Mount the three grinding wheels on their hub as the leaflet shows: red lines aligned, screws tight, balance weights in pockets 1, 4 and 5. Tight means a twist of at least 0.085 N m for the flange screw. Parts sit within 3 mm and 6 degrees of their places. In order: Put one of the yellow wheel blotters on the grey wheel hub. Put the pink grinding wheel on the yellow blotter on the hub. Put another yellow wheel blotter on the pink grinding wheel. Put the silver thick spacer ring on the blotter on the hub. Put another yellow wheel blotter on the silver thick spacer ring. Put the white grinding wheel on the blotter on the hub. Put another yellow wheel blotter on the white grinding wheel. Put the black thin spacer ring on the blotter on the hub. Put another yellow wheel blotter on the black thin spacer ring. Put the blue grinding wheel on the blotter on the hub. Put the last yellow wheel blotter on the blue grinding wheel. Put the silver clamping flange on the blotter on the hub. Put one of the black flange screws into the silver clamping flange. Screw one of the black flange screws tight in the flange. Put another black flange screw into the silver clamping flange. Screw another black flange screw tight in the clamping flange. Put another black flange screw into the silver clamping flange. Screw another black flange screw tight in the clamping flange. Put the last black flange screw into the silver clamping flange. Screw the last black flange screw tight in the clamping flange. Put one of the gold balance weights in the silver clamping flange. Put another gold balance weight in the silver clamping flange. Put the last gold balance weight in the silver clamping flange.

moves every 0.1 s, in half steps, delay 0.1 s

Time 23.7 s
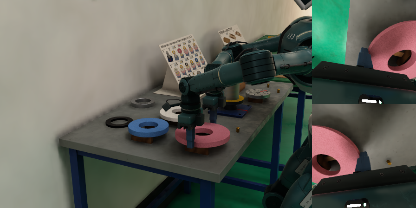C518 R552639615501600501549498587000e582582683 L525638569500600499548501588000e564557511

R518426529 L541430588e484466526
R520426535 L544430597e479468536
R521426537 L548428595e481466536
R519424539 L548428595e480466542
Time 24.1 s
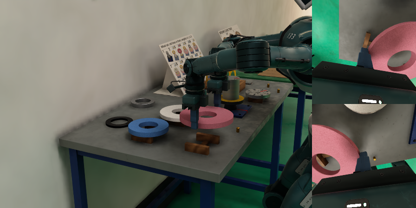C518 R558626627501600501549499587000e583576695 L529625581500600499548501588000e561550516

R519426539 L548430595e482462544
R521430539 L547434597
R523436541 L549438599
R522444545 L551446602
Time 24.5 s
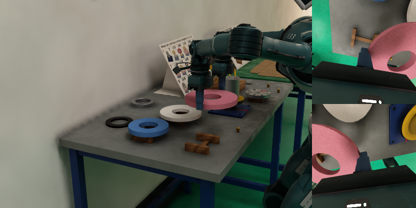C518 R564613641501600501549498587000e589570709 L536612595500600499548501588000e558543524

R522454549e542460562 L553456604510502497500
R523466554e550466565 L554468608
R527474556e560480565 L556476610
R528482560e564498561 L557484615
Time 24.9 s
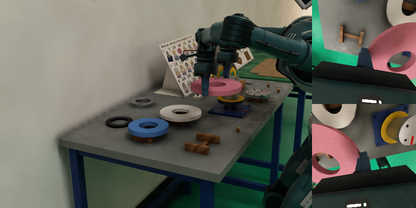C518 R571606657501600501549498587000e598564723 L543605611500600499548501588000e554537537

R526488562 L557488615
R528490562 L557490617
R528492562 L559492617
R528492564 L559492615
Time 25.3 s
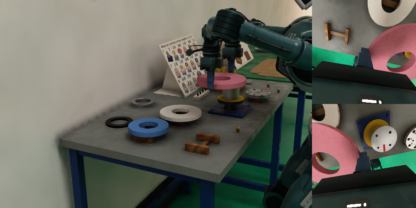C518 R579605675501600501549499587000e614564736 L551605629500600499548501588000e551534554

R527492566 L561492615e509492598
R527492566 L559492615
R528492564 L559492615
R528494564 L559492615
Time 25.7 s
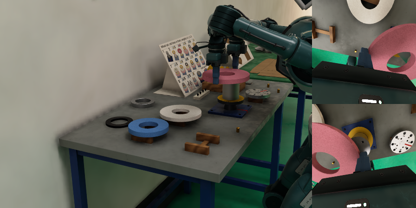C518 R587605693501600501550499587000e635565746 L559605648501600499548501588000e552533573

R526494562 L560494611
R520500549 L554498596
R512504530 L546504579
R501506508 L535506555
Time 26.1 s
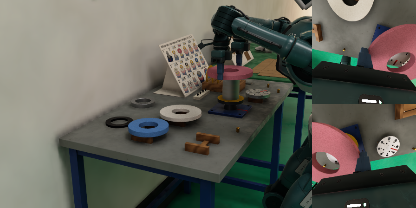C518 R595606709501600501550499587000e655565748 L566605664501600499548501588000e556535590

R493506491 L529506538
R489502480
L521496525
L521492525
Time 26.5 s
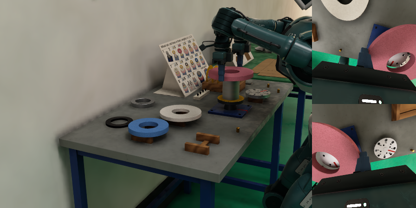C518 R596608712501600501550499587000e660565748 L567608667501600499548501588000e558537594

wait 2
R487496476 L525494524
R489498476 L525498524
R491502477 L527502524
R491506477 L527504524
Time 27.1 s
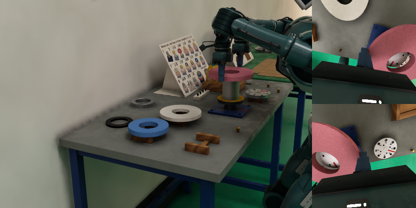C518 R596609712501600501550499587000e660565748 L567608667500600499548500588000e558537594

R491506477 L527504524
R489504476 L525502524
R487502476 L523500523
R487502476 L521500523
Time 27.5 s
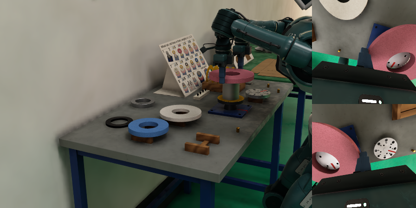C518 R597611712501600501550499587000e662565748 L568610667500600499548500588000e558538595

hold
hold
hold
R487500476 L523498523
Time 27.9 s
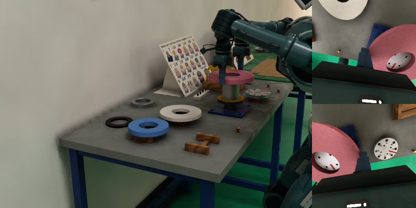C518 R597612712501600501550499587000e662566748 L568611667500600499548500588000e557539595

R487508476 L523508523
R487522476 L523520523
R485532476 L521530525
R485536476 L523534525
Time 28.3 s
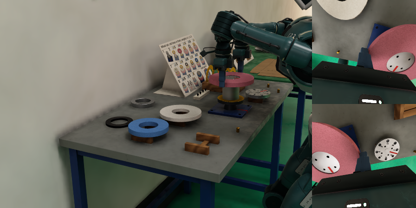C518 R597616712501600501550499587000e662566748 L568615667500600499548501588000e557540595

R487536476 L523536523
R487538478 L523536523
R485538476 L523536525
R485538476 L521536525
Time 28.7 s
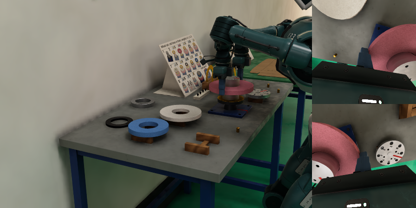C518 R597625712501600500550499587000e662568748 L568624667500600499548500588000e556544597

R485536476 L521534525
R487530476 L523528525
R487520476 L523518525
R485510476 L521510523
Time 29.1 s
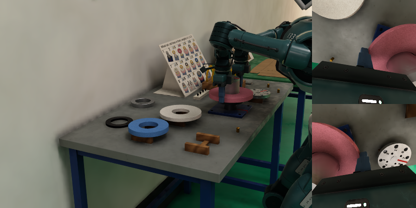C518 R597633712501600500550499587000e662570748 L568632667500600499548501588000e556549598

R485502476 L521502523
R485498476 L521498525
hold
hold
R489498480 L519496521
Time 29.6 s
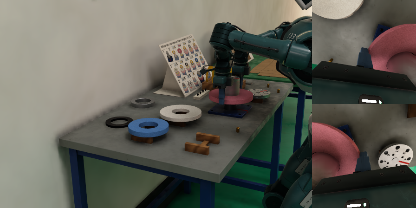C518 R597635712501600500550499587000e662570748 L568634667500600500548500588000e556550599

R492496485 L516496516
R497492494 L511492508
R504484503 L506484499506502497500
R506464515495492505500 L501462492
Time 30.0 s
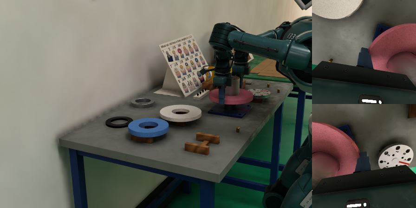C518 R597634712500600499549501587000e663570748 L568634667501600501548499588000e556550598

R510448528497486506500 L498444488502498498500
R507446541497474510500 L498448484500496500500
R503452551496466512500 L500456484500494500500
R504458559498458512500 L504462482500492500500
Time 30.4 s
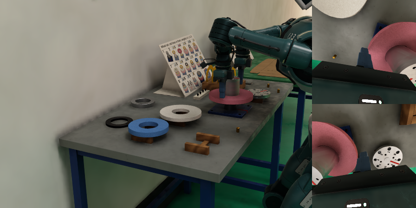C518 R598625717495600496540505592000e671566747 L568625665501600503548497588000e555545593

R504462563498454514520 L506466483498492500500
R503468565498452514500 L506468483498492500500e504470484
R505472567498450516500 L504468484498492500500
R505478567498450516500 L504468484498492500500
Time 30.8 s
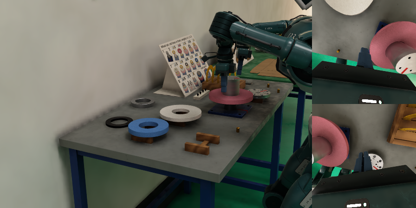C518 R599617730488599491508510599008e680562745 L569617661501600502543497590000e555539589

R505484569498450516500e519500494 L506468483498492500500
R505490571498450514500e508506497 L506468483500492500500
R505494571498452514500 L504466482500492502500
R507498572498452514500 L506468483498494502500
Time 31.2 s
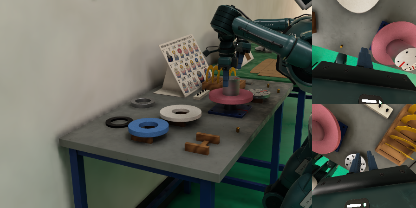C518 R599614745481597483472511595020e684562743 L570610658501600502537498593000e555534586

R507500572498450516500 L506468485498494500500
R507500572498450516500 L506468485498492500500
R505500569498450516500 L504470484498492500500
R507500570500452514500 L504476486498494500500
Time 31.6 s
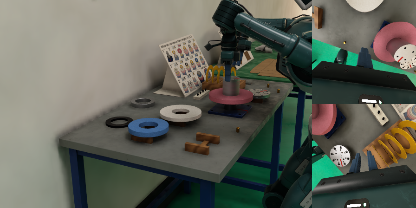C518 R600613760478594473440508579020e682562744 L572604654500600501532499595000e557529582

R507502570500454514500 L503484490500496500500
R504510557500460512500 L503492496
R504518543499470510500
R503522525499484504500
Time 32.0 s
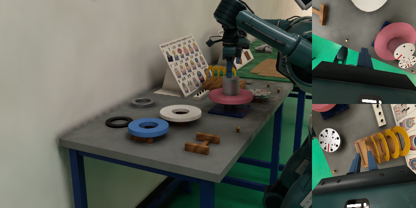C518 R602614774478591465417502556020e673565747 L572600652500600501529499596000e557527580

R501522510502494502500
R500514502502498500500
hold
hold
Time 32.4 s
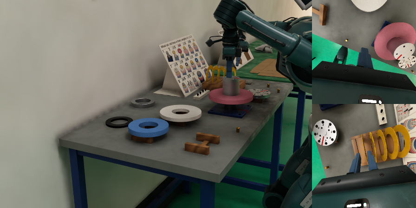C518 R602618777479591463413500549020e670566747 L572600652500600501529499596000e557527580

R500504502
R500510502
R502518502
R502524502
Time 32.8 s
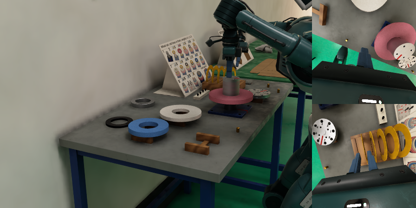C518 R602619777479591463413500549020e670566747 L572600652500600501529499596000e557527580

R500522502
R500514502
R500506502
hold
